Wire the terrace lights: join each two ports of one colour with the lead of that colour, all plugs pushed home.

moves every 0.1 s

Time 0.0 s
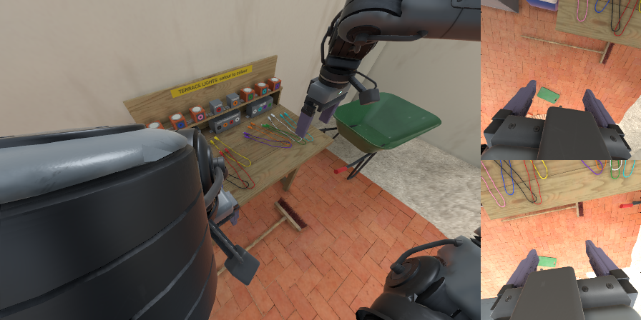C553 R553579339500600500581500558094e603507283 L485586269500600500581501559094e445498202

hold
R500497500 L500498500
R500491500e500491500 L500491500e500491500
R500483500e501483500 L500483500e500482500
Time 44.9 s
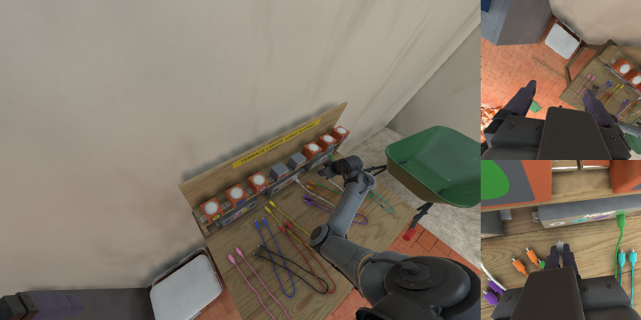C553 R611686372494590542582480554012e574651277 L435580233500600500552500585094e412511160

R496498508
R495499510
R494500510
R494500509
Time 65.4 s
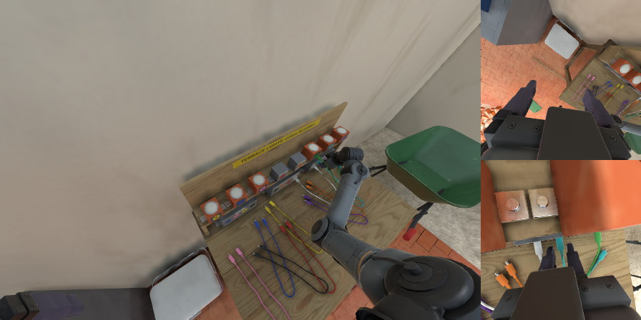C553 R617681383498589545583477551025e576648282 L435581233500600500552500585094e412511160

R518488498497512503500
R521494502496514503500
R522499505495515504500
R522500505495516504500
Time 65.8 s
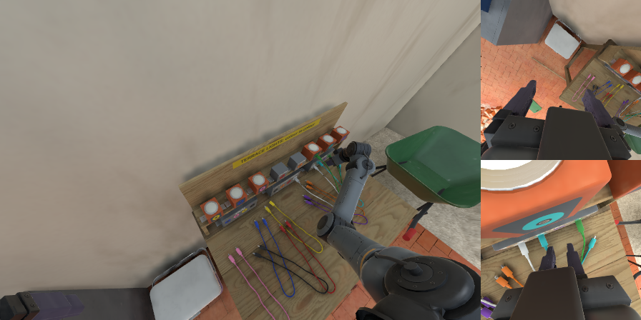C553 R627679384502592539593485533025e581646286 L435581233500600500552500585094e411511160

R522499506495516504500
R521500505495516504500
R521500505495516504500
R521500505495516504500
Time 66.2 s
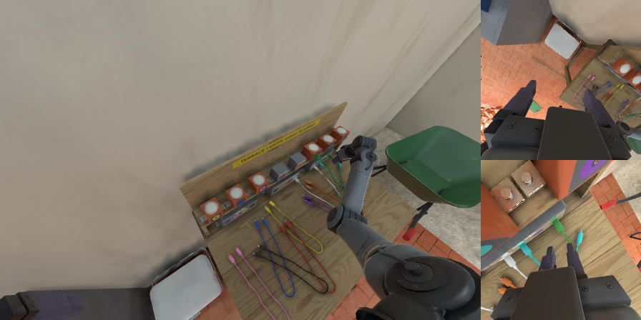C553 R636679386504595531599493510025e589640291 L435581233500600500552500585094e411511160

R521499506495516504500
R521499506495515503500
R520500505496515503500
R519500504496514503500
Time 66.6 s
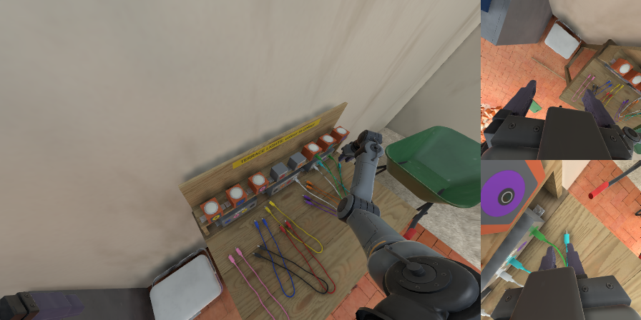C553 R645679388505597523599498486025e596633297 L435581233500600500552500585094e411511160

R515500503496511503500
R510499502498508502500
R506499501499505501500
hold
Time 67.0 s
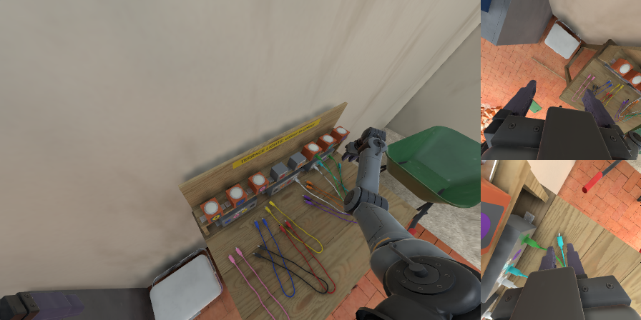C553 R649679389504598519597500476025e601626301 L435581233500600500552500585094e411511160

hold
hold
R500506500
R499514500
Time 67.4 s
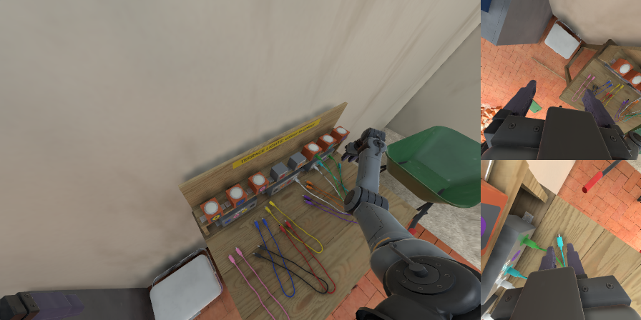C553 R649681389505598519597500476025e601626301 L435581233500600500552500585094e411511160

R499522499
R500528499
R500527499500501500500
R500522500
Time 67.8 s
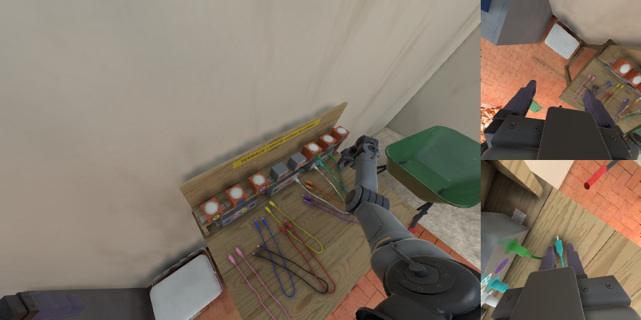C553 R649692389505598519597500475025e601626301 L435581233500600500552500585094e411511160

R500517501
R500512500
R500506500
hold
hold
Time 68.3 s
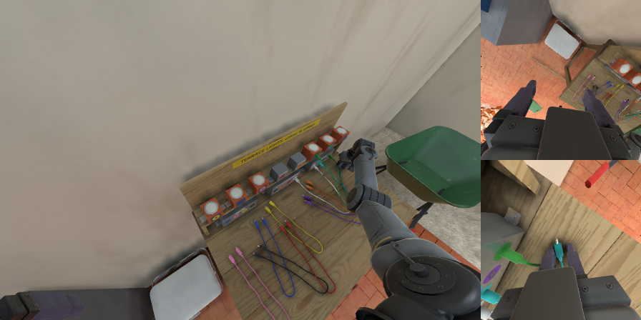C553 R649696389505598519597500475025e602624302 L435581233500600500552500585094e411511160

R500502500500500500475
hold
hold
hold
hold
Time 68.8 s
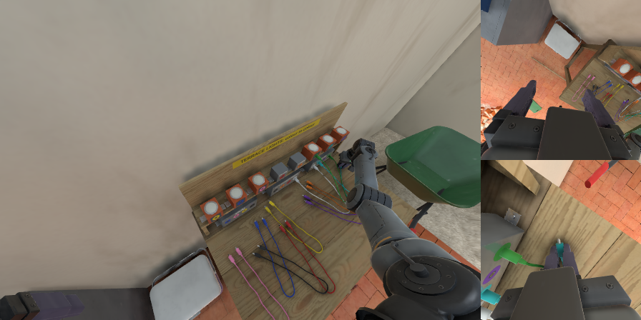C553 R649696389505598519597500475012e602624302 L435581233500600500552500585094e411511160

hold
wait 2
R499493500
R499483499500499500500
R498471499500496498500
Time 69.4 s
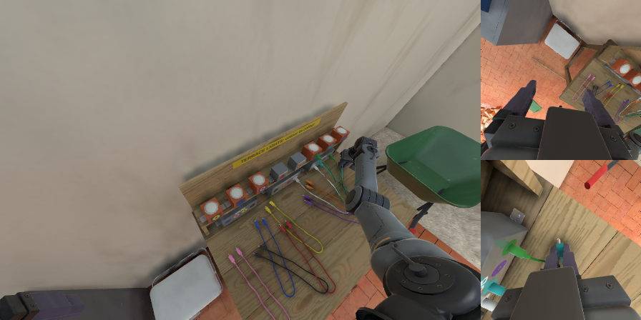C553 R649691389505598519597500476012e601626301 L435581233500600500552500585094e412511160

R496463498501492497500
R493465496501487495500
R490472495501484494500
R488476494500484494500
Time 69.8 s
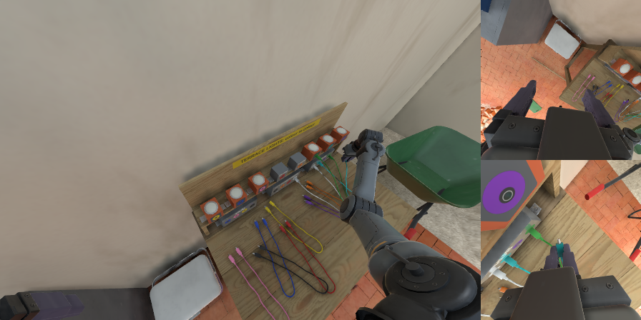C553 R646678387509597522600493493012e598632296 L435581233500600500552500585094e412511160

R487477493501484494500
R485479492501483494500
R483481491501483493500
R483481491501483493500
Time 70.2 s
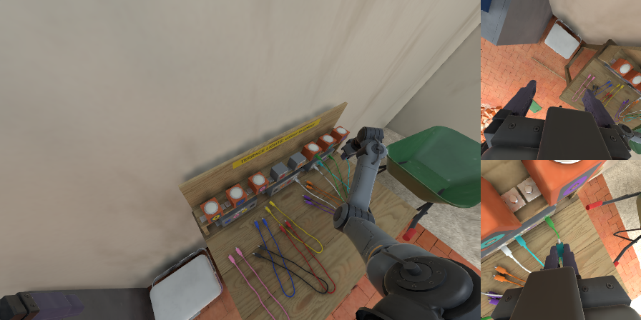C553 R638667383513595527596481521012e594638292 L435581233500600500552500585094e412511160

R483481491500483494500
R483481492500484494500
R482481493501484494500
R481483496501485494500
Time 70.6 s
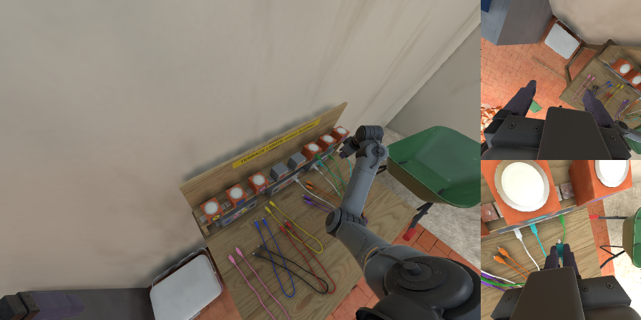C553 R631658380515594532585471544012e588642289 L435581233500600500552500585094e412511160

R481486501501487495500
R484493508500492497500
R489498511
R494500508
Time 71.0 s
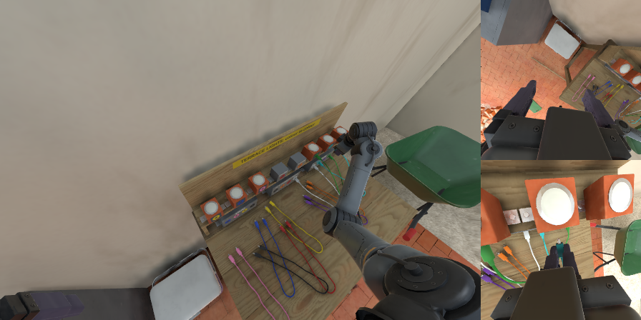C553 R624656383516593533579468552012e585642290 L435581233500600500552500585094e412511160

hold
hold
hold
hold
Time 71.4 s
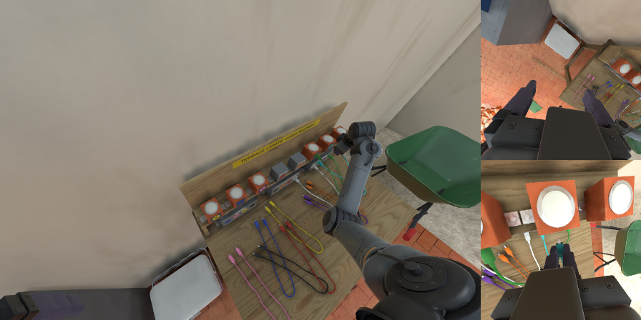C553 R624656383516593533579468552012e585642290 L435581233500600500552500585094e411511160

hold
hold
hold
R498499504
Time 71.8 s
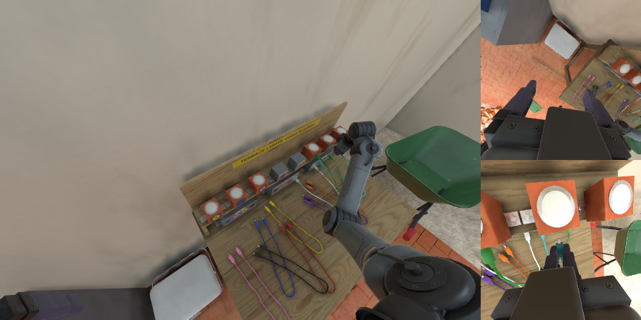C553 R624656383516593533579468552012e585642290 L435581233500600500552500585094e411511160

R495499509
R494499510
R494500508
R494499508
